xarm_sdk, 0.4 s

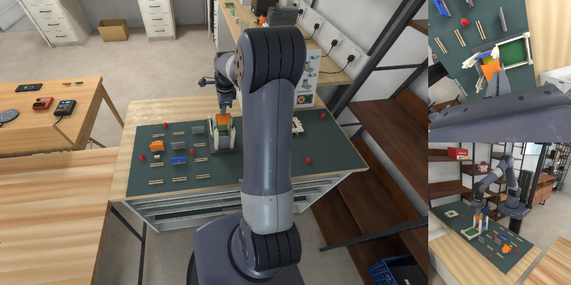R 568 -34 188, 2 0 -100, 99 -12 2, 3. Base. Camera 13 136 747, 58 -14 -80, -23 -97 0
arm.set_servo_cartesian([567.6, -33.6, 188.2, 179.1, -0.3, 82.8])
arm.set_gripper_position(22)
base.move(0.0, 0.0, 0.0)

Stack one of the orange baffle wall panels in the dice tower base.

arm.set_servo_cartesian([567.4, -33.6, 136.4, 179.1, -0.3, 82.8])
arm.set_gripper_position(0)
base.move(0.0, 0.2, 0.0)
